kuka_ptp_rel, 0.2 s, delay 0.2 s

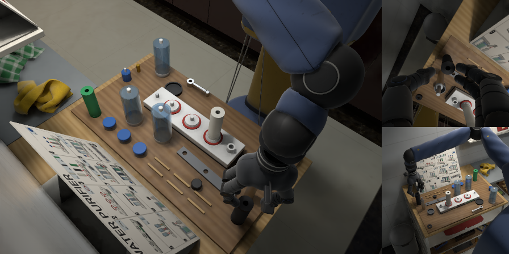R joints 118 -4 -117 81 -65 32 -119, 783 212 150, 0 0 -100, 42 -91 0, 45, tips 0 -34 177, 15 33 178, -15 33 178. Torso joints 574. Camera 1069 230 760, -48 -32 -82, -60 80 4

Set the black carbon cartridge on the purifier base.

PTP_REL {A1 -0.47, A2 -0.08, A3 -0.27, A4 -0.18, A5 0.26, A6 -0.35, A7 -0.05}
GRIP(44.6)
